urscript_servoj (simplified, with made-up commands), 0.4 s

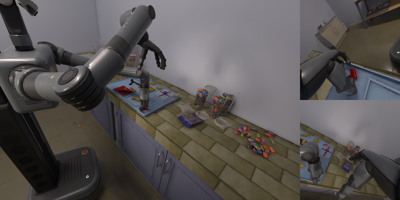R joints 81 78 -44 97 -98 88 -143, 566 -205 1119, 1 0 -100, 100 0 1, 96, tips 17 -11 123, 29 104 124, 6 105 125, -18 105 121. L joints 65 14 -50 61 89 -78 -62, 586 -93 783, 1 1 -100, 35 94 1, 26, tips 17 -17 108, 27 -75 109, 6 -44 75, -13 -40 66. Torso joints 545. Base. Camera 257 -793 1345, 41 74 -54, 90 -44 8
right: servoj([1.4060, 1.3693, -0.7700, 1.6924, -1.7186, 1.5316, -2.4974])
right: rq_move(0)
right: set_thumb([0.017, -0.011, 0.123])
right: set_index([0.029, 0.104, 0.124])
right: set_middle([0.006, 0.105, 0.125])
right: set_ring([-0.018, 0.105, 0.121])
left: servoj([1.1386, 0.2438, -0.8718, 1.0724, 1.5617, -1.3622, -1.0847])
left: rq_move(187)
left: set_thumb([0.017, -0.017, 0.108])
left: set_index([0.027, -0.075, 0.109])
left: set_middle([0.006, -0.044, 0.075])
left: set_ring([-0.013, -0.040, 0.066])
set_torso([0.545])
set_base([0.000, 0.000, 0.0000])

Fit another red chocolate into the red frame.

right: set_middle([0.006, 0.104, 0.125])
left: servoj([1.1286, 0.2342, -0.8760, 1.0513, 1.5553, -1.3510, -1.1043])
left: rq_move(186)
left: set_ring([-0.013, -0.041, 0.066])
set_base([0.000, 0.000, -0.0002])
